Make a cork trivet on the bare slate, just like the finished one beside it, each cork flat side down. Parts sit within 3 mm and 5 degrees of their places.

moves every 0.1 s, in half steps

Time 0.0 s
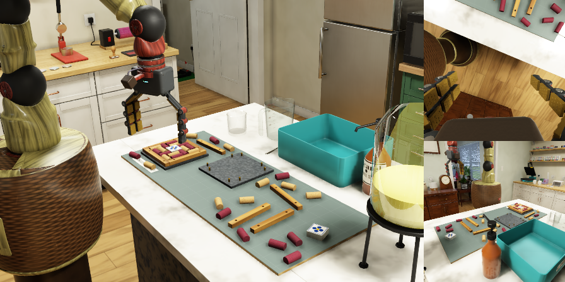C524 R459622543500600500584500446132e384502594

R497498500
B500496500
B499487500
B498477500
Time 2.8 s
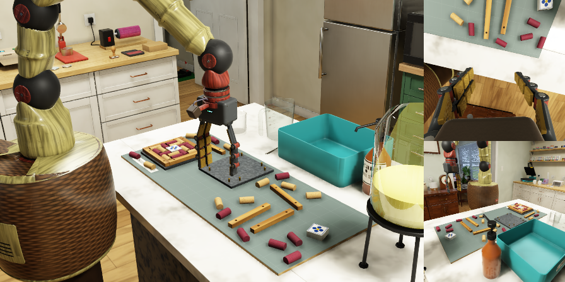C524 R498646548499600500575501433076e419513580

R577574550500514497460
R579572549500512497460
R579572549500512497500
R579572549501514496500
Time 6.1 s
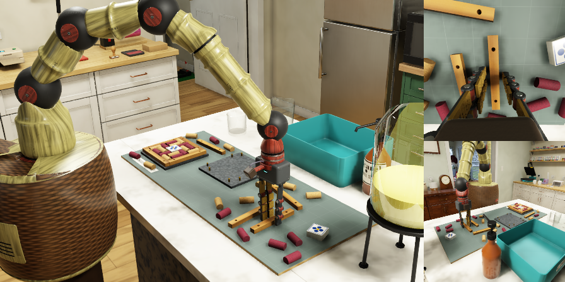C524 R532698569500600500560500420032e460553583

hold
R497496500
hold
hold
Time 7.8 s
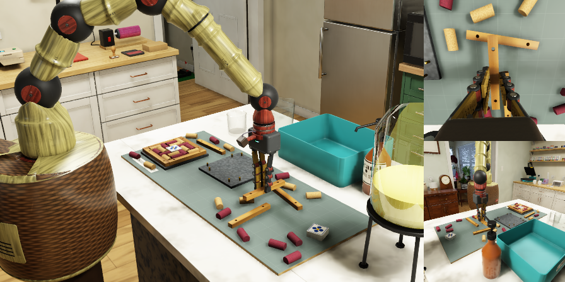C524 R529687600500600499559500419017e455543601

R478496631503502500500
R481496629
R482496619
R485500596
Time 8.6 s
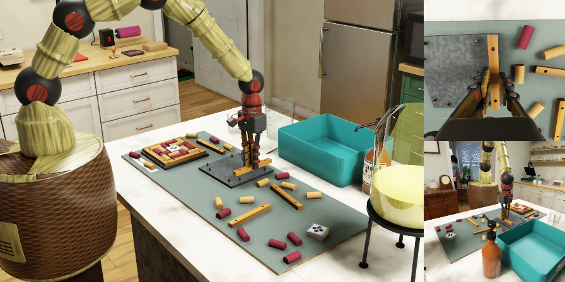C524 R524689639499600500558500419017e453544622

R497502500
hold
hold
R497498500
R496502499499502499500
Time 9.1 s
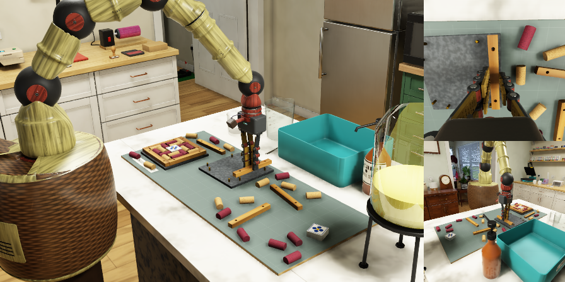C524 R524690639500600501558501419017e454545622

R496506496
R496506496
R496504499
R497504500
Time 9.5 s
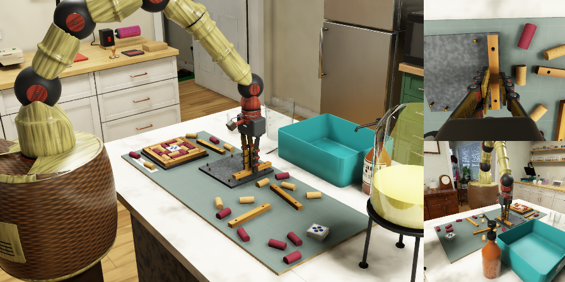C524 R523692639500600500558500418017e454546622

R497506500
R497508500
R497508500
R497504500500500500515
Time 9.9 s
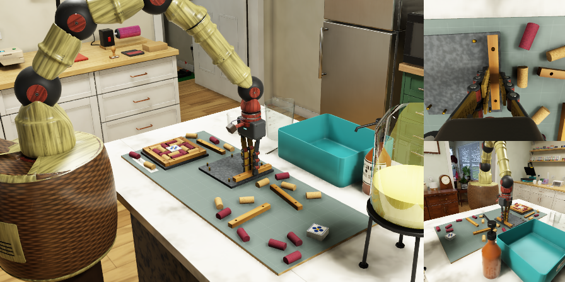C524 R523695639500600500558500418017e455547623

R497500500
R496498499
hold
hold
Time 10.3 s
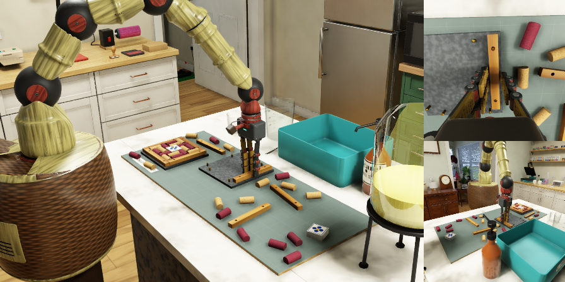C524 R523695639500600500558500418028e455548623

hold
hold
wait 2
R497488500
R499478499
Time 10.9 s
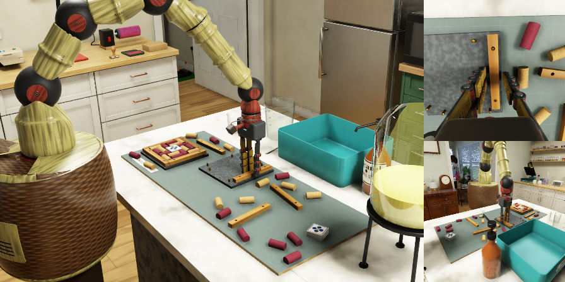C524 R523695639500600500558500418032e455547623

R496468490
R493462476
R492466452500498500500
R491472425500496500500
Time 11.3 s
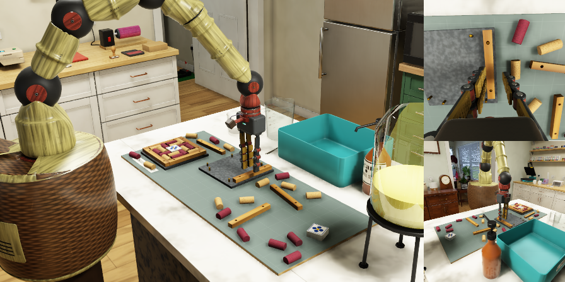C524 R523688634500600500558500419032e452542619

R487486398500496500500
R487492381500496500500
R483498371499496501500
R484496370499496501500
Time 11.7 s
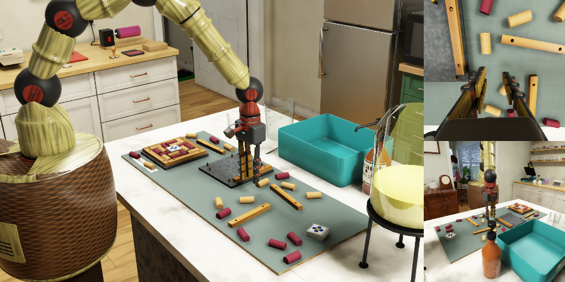C524 R520687609500600500561500421032e451539605

R483498374500496500500
R484498381499496499500
R485498402
R489500429497498500500
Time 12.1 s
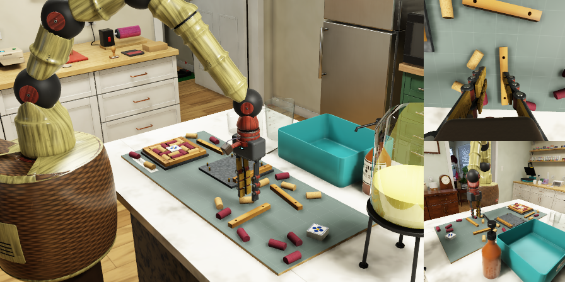C524 R517687583500600501563501422032e449538592

R495504458
R496508479
R497506491
R496504499
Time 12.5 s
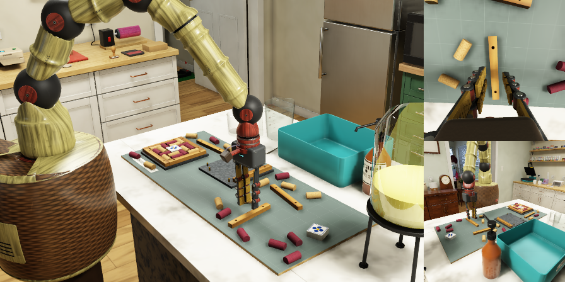C524 R516689577500600500563500423032e450540588

hold
R496498501500498500500
hold
hold
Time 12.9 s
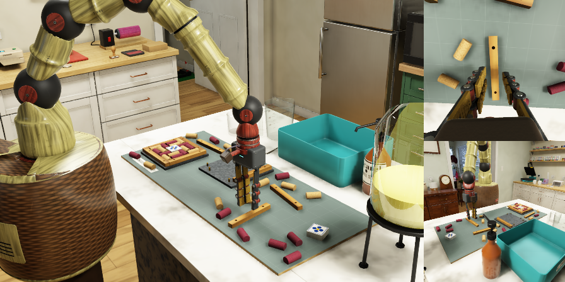C524 R516689577500600500564500423033e450540588

R499506499
R497516497
R496526499
R497528500
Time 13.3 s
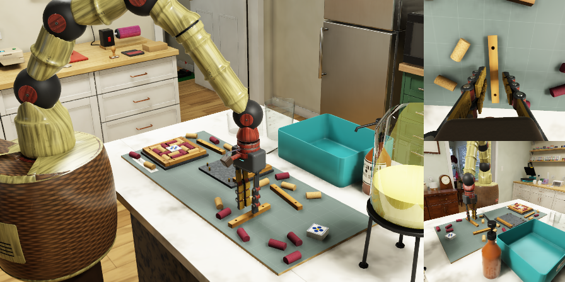C524 R516693577499600500564500423032e452543588

R497524500
R497516500500500500481
R497506500
R497500500
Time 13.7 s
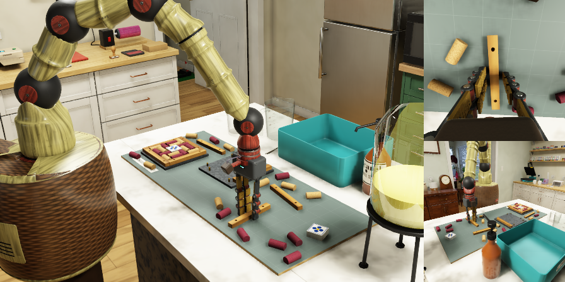C524 R516698577499600500564501423032e454546588

hold
hold
hold
hold
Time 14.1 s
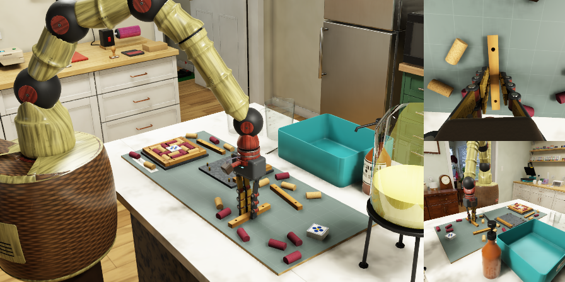C524 R516698577499600500564500423018e454546588

hold
hold
R497486500
R497474500
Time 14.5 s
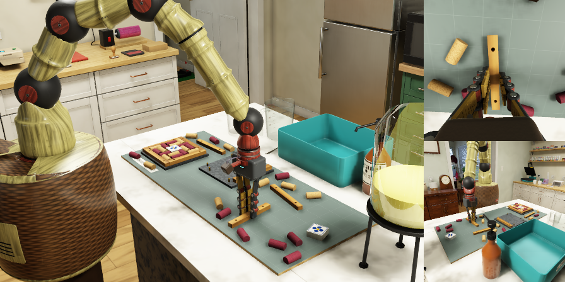C524 R516697577499600500564501423017e453545588

R497462500
R494456506500496500500
R489460523500484500500
R483470542500470500500
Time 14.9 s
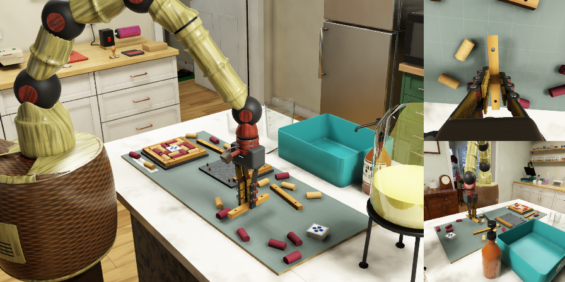C524 R516689580500600500568500427017e450539590

R474484568500454500500
R467492592500438500500
R461496609500426500500
R458496617501420501500
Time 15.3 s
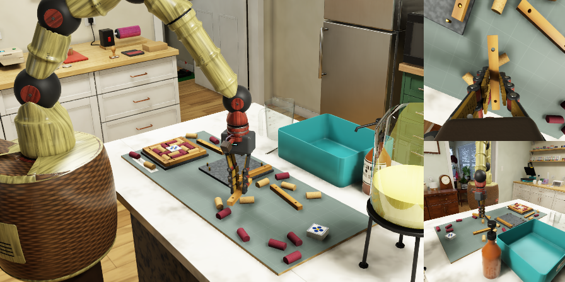C524 R509688599500600499593500463017e446535601

R455496617501418501500
R455496617501420501500
R458496614503422500500
R460498607503426500500
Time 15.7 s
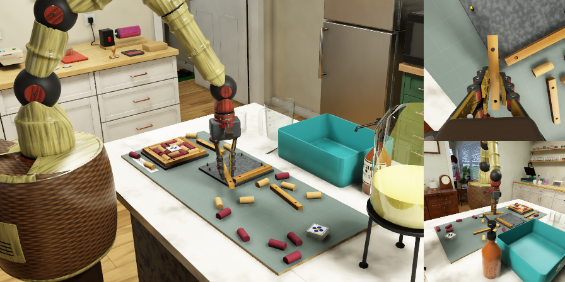C524 R500688624500600499597500523017e442533615

R468500587503440500500
R475502563501454501500
R484506538501472501500
R491508517503488500500
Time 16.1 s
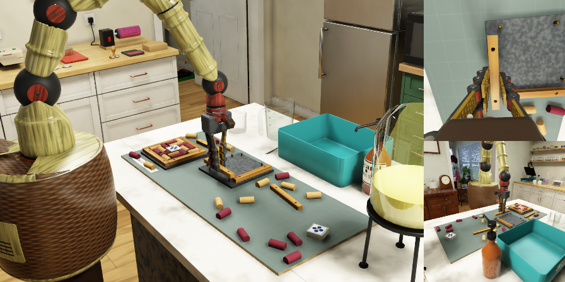C524 R495689640500600499583501556017e440533623

R496506504503496500500
R497502500
R497500500
hold
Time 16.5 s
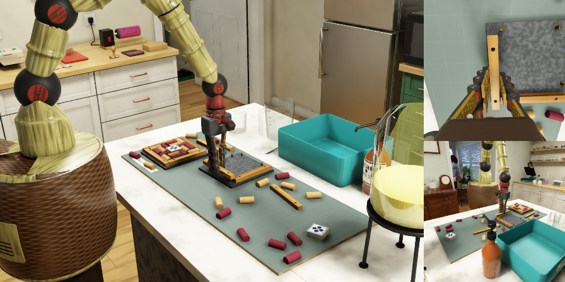C524 R495691640500600500582500558017e440534624

hold
hold
R499496499
R500500497
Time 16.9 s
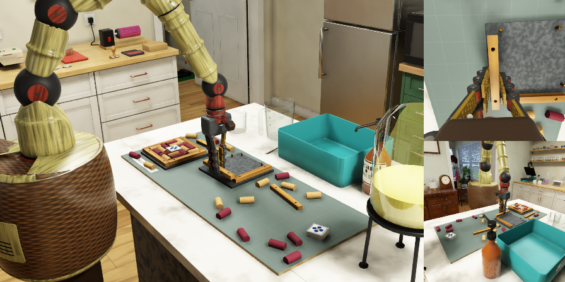C524 R495691640500600500582500558017e440534624

R501504499500498500500
R500506500
R499506499
R497506500
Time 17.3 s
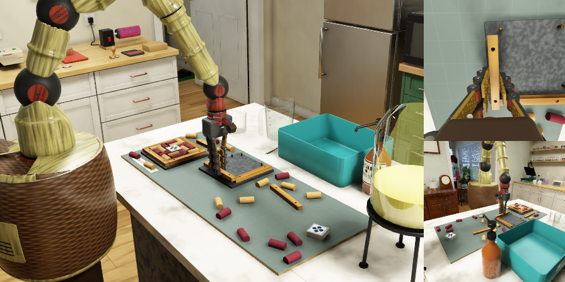C524 R496692640500600500581500558017e442535624

R497506500
R499510499
R499496499
hold
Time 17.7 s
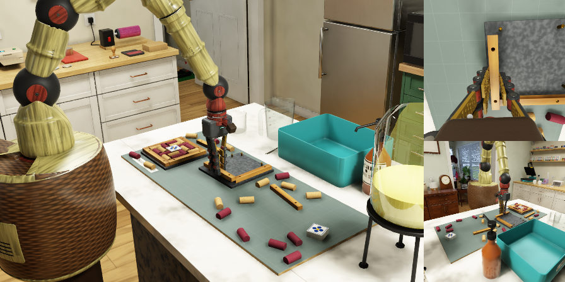C524 R496693640500600500581500558017e442536624

hold
hold
hold
hold
hold
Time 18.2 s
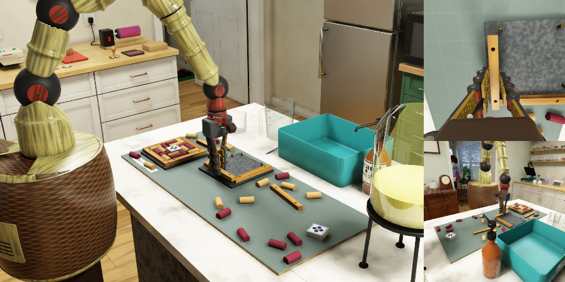C524 R496693640500600500581500558017e442535624

R497494500
R497490500
R496486499
R496488499
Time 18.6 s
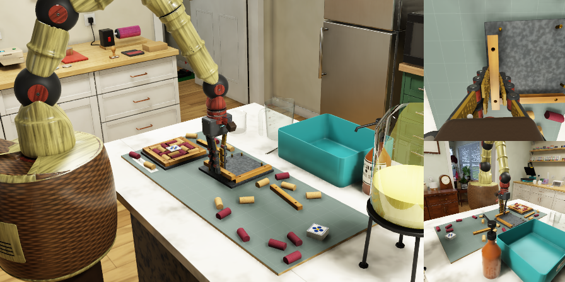C524 R496691640500600500581500558017e441535624

R496492499
hold
hold
R499496499
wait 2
R497496500
hold
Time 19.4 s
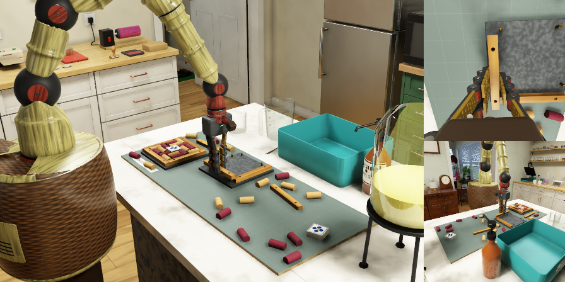C524 R496691640500600500581500558017e441534623

hold
R497498500
R497502500
R497506500
R497506500500498500500
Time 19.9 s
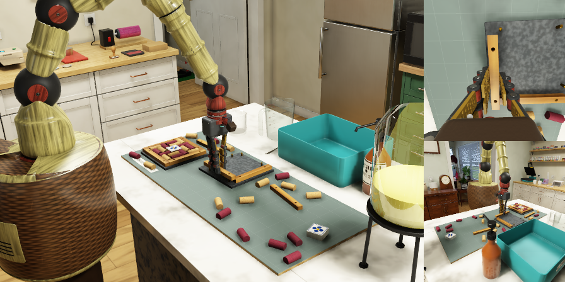C524 R496692640500600500581500558017e441535624

R497506500
R497506500
R497496500
hold
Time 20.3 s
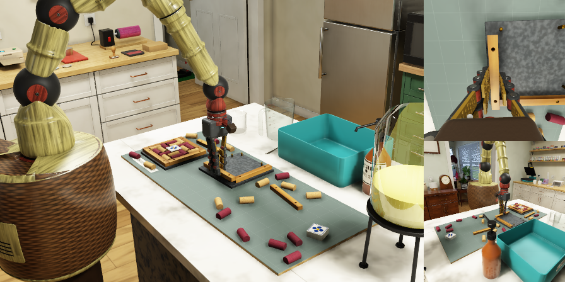C524 R496693640499600500581501559017e442536624

hold
hold
hold
hold
R499494499
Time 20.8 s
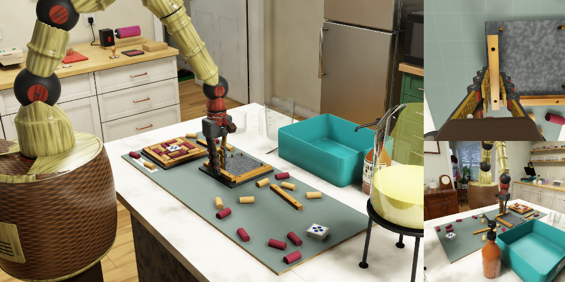C524 R496693640499600500581501559017e442535624

R499492499
R497490500
R496488499
R496488499
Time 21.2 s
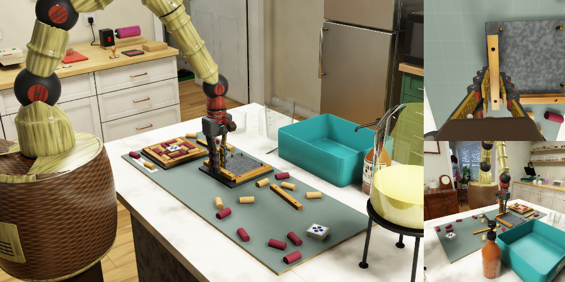C524 R496691640500600500581500559017e441535624

hold
hold
R499496499
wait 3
R496500499
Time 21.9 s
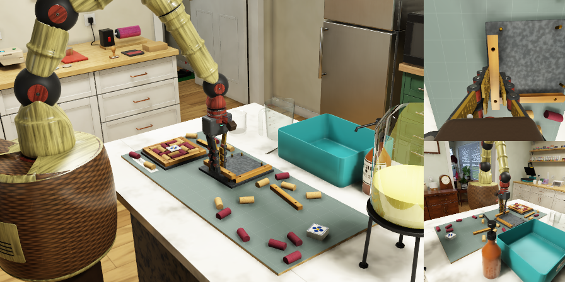C524 R496691640500600500581501559017e441534623

R496504499
R499506499
R499504499
R497506500
